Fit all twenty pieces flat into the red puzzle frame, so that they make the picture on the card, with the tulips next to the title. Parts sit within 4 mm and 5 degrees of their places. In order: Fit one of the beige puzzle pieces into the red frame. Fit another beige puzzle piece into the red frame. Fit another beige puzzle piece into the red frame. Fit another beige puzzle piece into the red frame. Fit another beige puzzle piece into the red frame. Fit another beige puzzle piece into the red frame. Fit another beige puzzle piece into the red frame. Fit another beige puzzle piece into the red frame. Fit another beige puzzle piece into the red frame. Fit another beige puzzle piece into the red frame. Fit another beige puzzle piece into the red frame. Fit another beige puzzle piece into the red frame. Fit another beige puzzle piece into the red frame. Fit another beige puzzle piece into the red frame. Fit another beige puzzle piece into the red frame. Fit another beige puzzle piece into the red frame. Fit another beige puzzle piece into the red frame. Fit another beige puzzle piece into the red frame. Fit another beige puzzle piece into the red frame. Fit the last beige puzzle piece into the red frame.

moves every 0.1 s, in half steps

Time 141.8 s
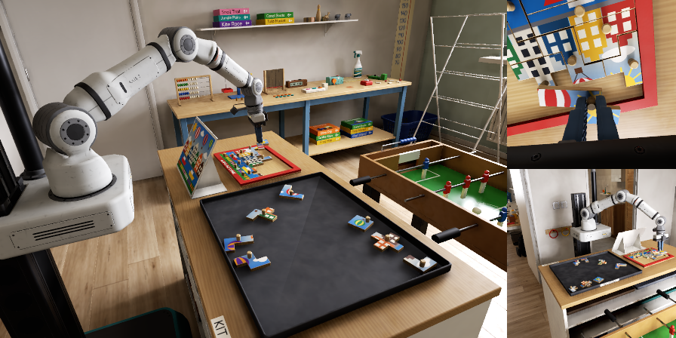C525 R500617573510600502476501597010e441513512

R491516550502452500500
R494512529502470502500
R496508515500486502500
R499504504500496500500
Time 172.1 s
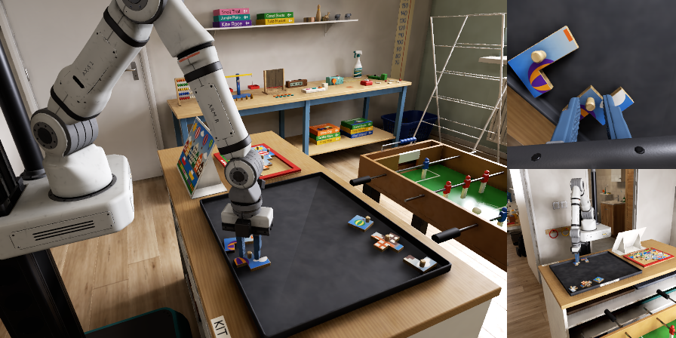C525 R489629407499600500596501473027e452485419

hold
hold
hold
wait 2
R498492500
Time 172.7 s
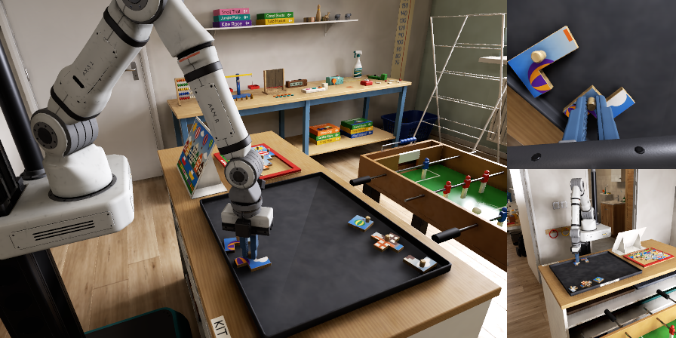C525 R489629407499600500596501473010e452485419

R498482500
R500470500
R501462504
R502456516500496500500
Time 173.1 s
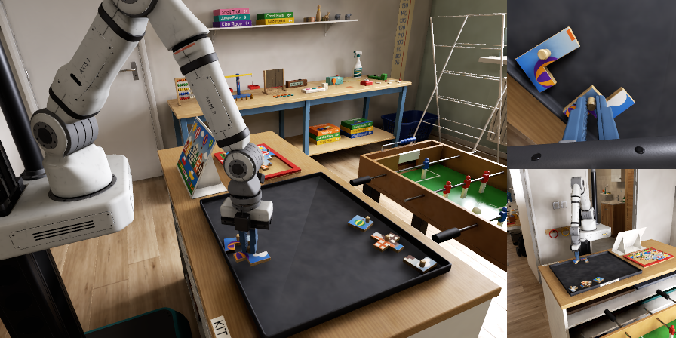C525 R489623408499600500596501473010e449481421

R504456532500490500500
R510464559500480500500
R514476587500472500500
R517488615500464500500
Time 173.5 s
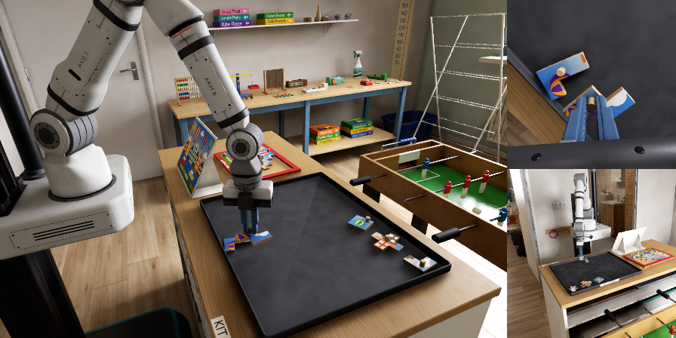C525 R491616419499600499599501486010e446476429

R521494628500460500500
R522500634502458500500
R522500636502456500500
R521500638502456500500
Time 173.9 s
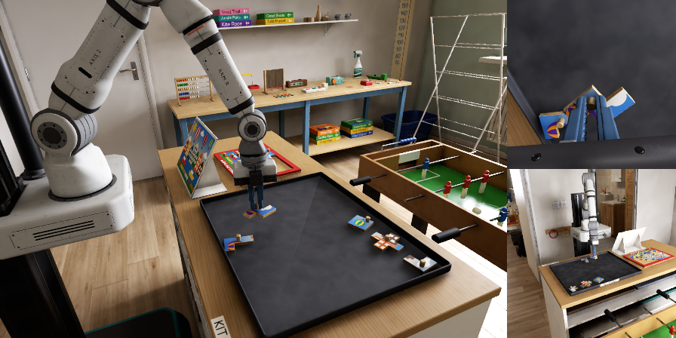C525 R495616445499600499599501515010e447477444

R521500638502456500500
R523500638502456500500
R522500636502456502500
R523500638502456502500
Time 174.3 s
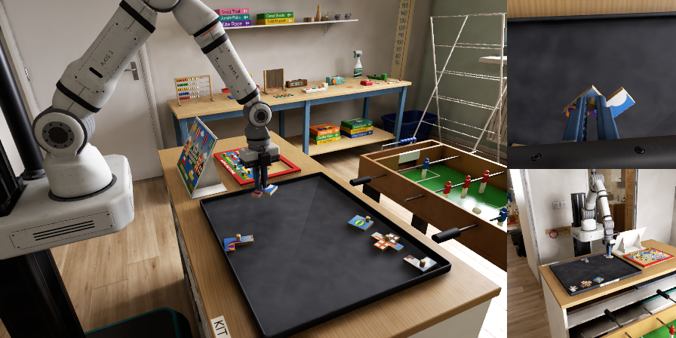C525 R499616473499600499590501544010e448480460

R523500638502456500500
R522500636502456500500
R522500636500458500500
R522500636500458500500
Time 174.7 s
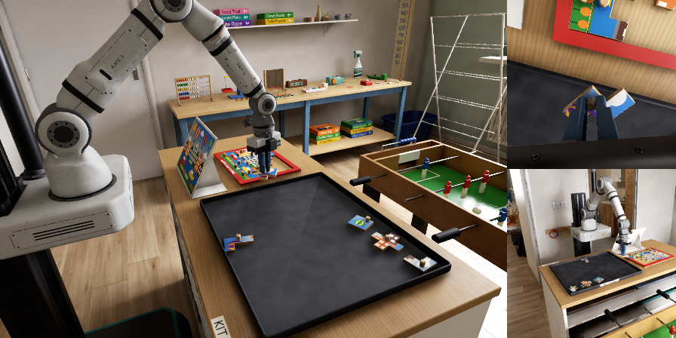C525 R503616500499600499572501569010e449486475

R522500636502456500500
R522502636502456500500
R522506634502456500500
R520512633500458500500
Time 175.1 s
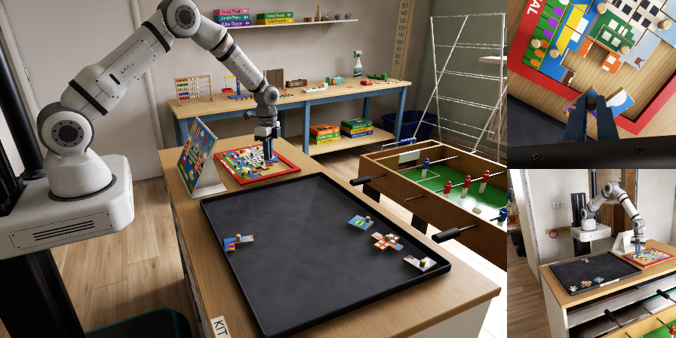C525 R507616528499600499548501588010e450496489

R519514625502462500500
R516514603502468500500
R514514577502476500500
R508512545502484500500
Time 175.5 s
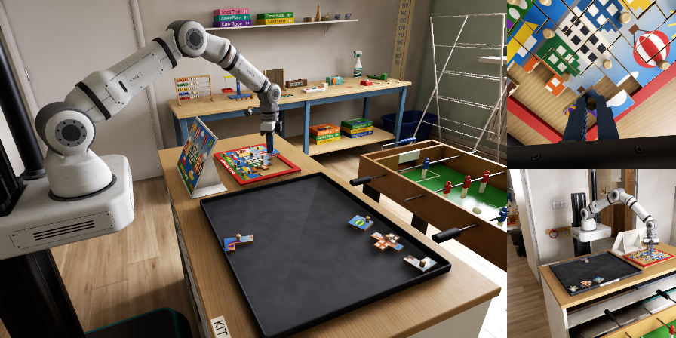C525 R510619548499600499528502596010e451509500

R505510522
R501504508
R500500502500500498500
hold
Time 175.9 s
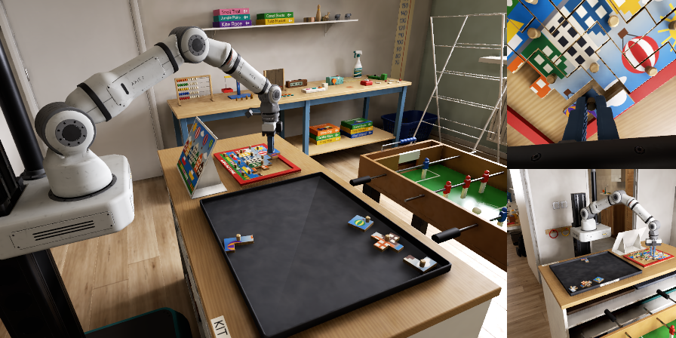C525 R511621553499600499523501597010e451512502

hold
hold
R500502500
R500508500500498500500
R502512500
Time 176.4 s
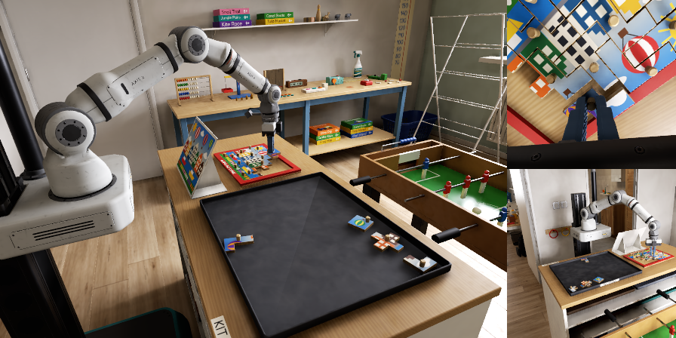C525 R511621553500600499522501598010e451512502

R502512500
R500510500
R498510500
R500512500
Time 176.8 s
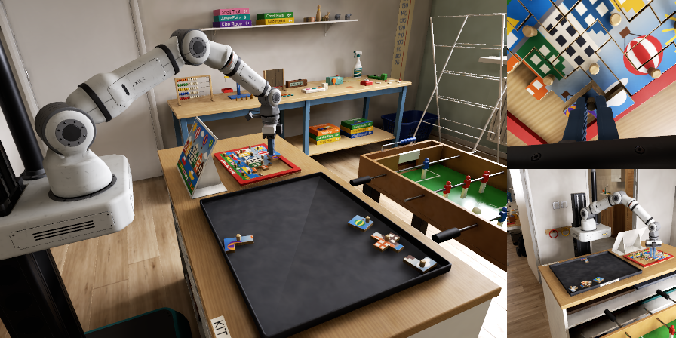C525 R511623553500600499522501598010e452514502

R500512500
R500510500
R500506500
R500506500
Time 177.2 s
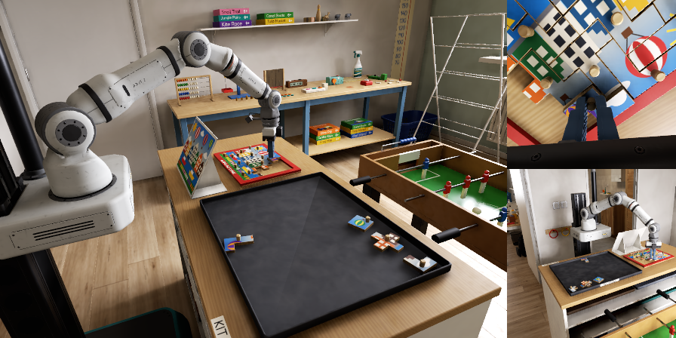C525 R511626553500600499522501598010e452515503

R500506500
R500506500
R500506500
R500508502
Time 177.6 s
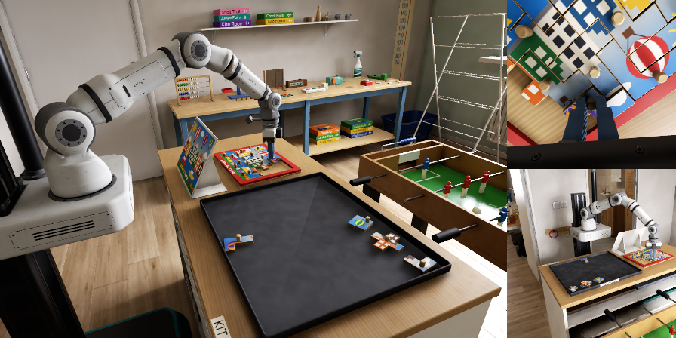C525 R511627553500600499522501598010e452516503

R500508502
R500506500
hold
hold
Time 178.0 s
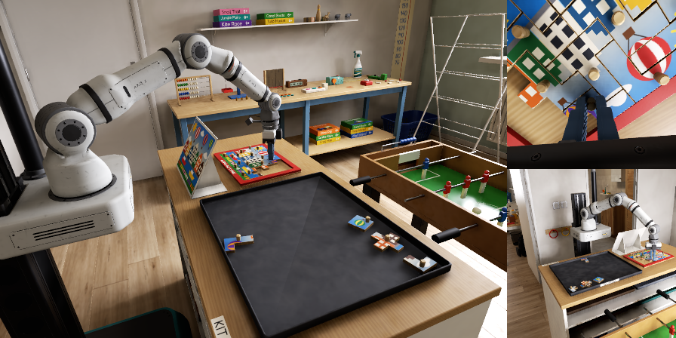C525 R511628553500600499522501598010e452517503

R500500500500500500510
R500500500500500500509
hold
hold
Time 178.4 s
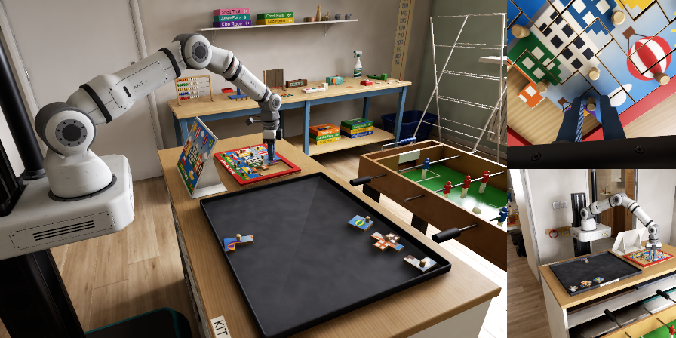C525 R511628553500600499522501598019e453517503

hold
R500494500
R500486500
R500474500
R497466496
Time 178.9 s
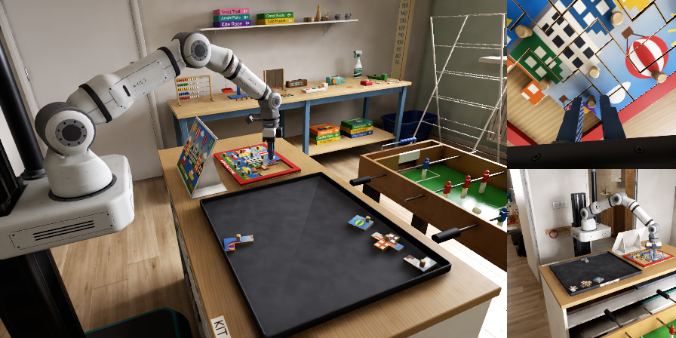C525 R511626553500600499522501598019e452515503

R496462484500502500500
R492464469500504500509
R486472441500508500500
R479480416500512500500
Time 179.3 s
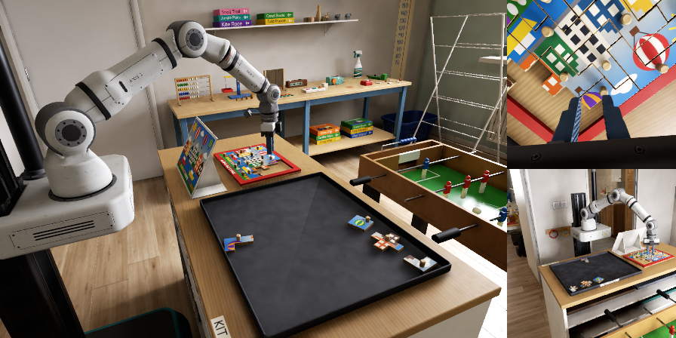C525 R510619549500600500524500597026e450506499

R473488389500514500500
R471494375500514500500
R468498369500516500500
R468500367500516500500
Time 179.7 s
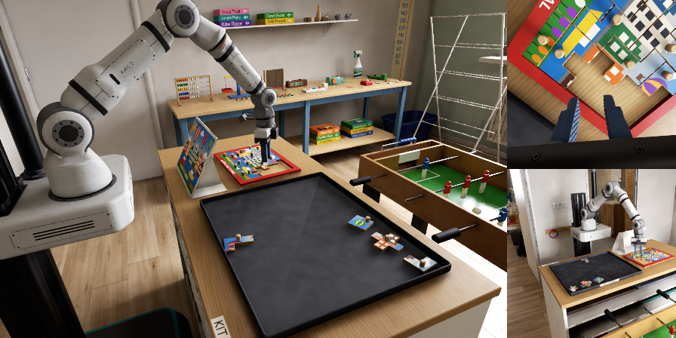C525 R504617523500600500534500594028e449493487

R468500367498516502500
R468500367498516502500
R468500367498518500500
R468500367498518500500
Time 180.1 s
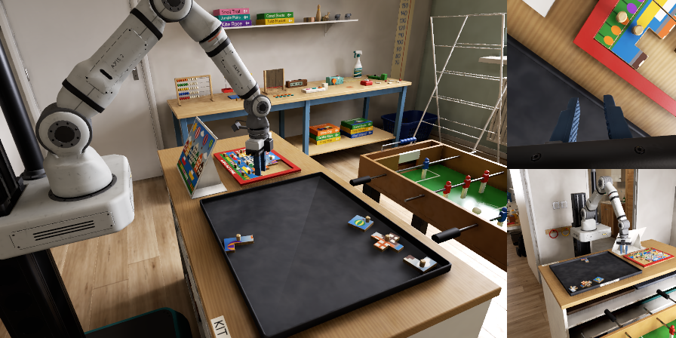C525 R498617496500600500545500589028e448483473

R468500367500516500500
R470500367500516500500
R470500367498516500500
R468500367498516502500
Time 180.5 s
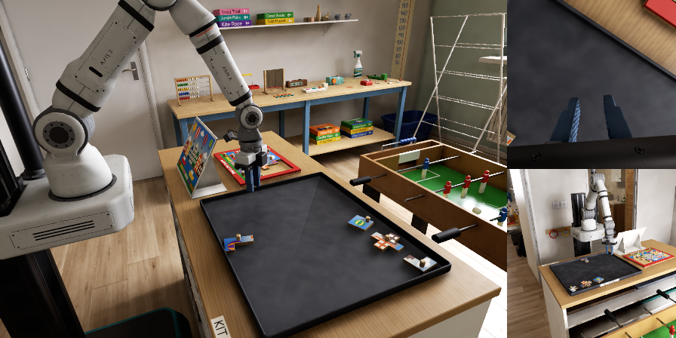C525 R492617469500600500555500583028e447478458

R468502367498516502500
R468506367498516500500
R471512371498516500500
R472516379498514500500
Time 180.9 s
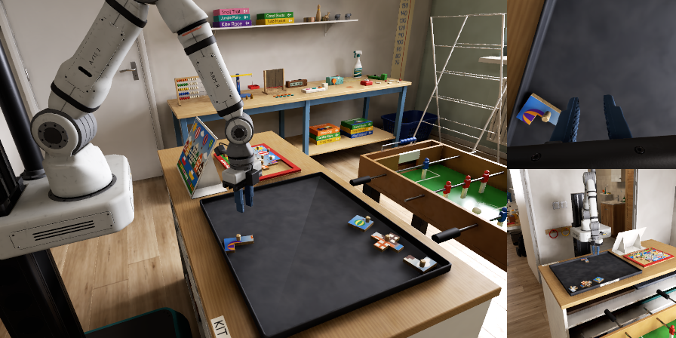C525 R486619442499600500564500577028e446475442

R478518398500512500500
R482518424500510500500
R490514453498506500500
R495510476
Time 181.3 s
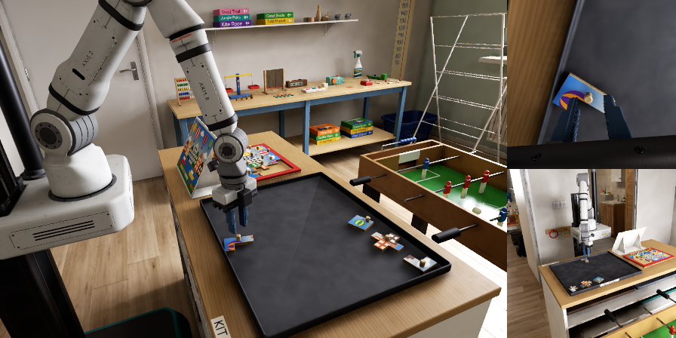C525 R482622426499600501570500572028e447477431

hold
R500502498
hold
hold
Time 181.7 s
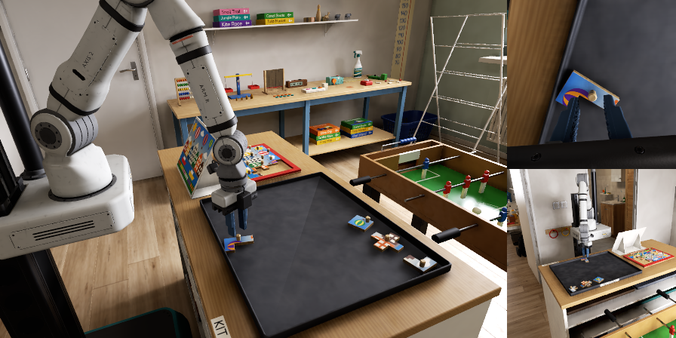C525 R482623425499600500570501572028e447477431

R502508500
R502516502
R502524502
R500524502
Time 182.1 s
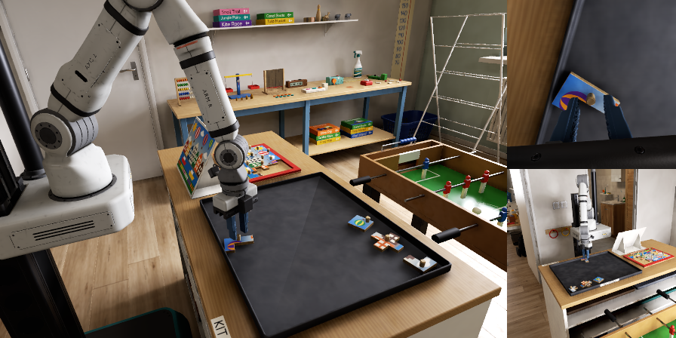C525 R482626425499600500570501572028e450479431

R500520500
R500514500
hold
hold
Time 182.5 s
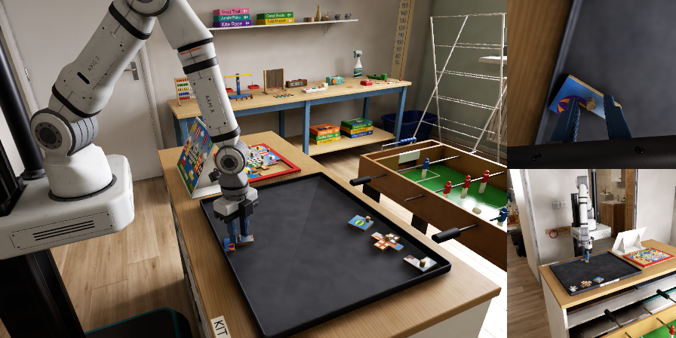C525 R482629425499600500570501572028e452482430

hold
R500500500500500500472
hold
hold
hold
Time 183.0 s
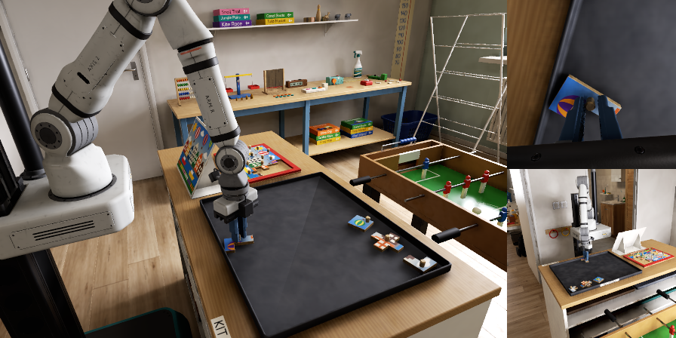C525 R482629425499600500570501572012e452482430

hold
hold
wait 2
R500492500
R500482500
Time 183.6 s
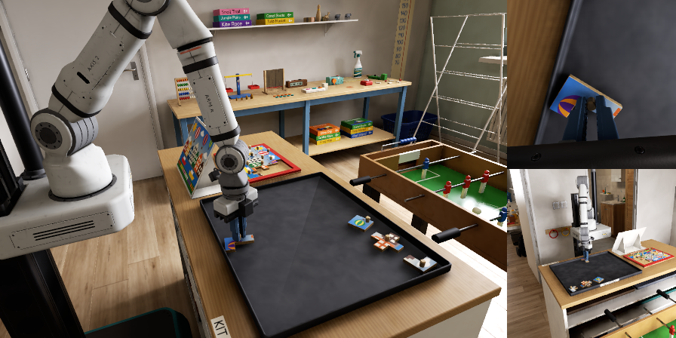C525 R482628425499600500570501572010e452481431

R500470500
R500462502500502500500
R501456510500508500500
R505456522500516500500
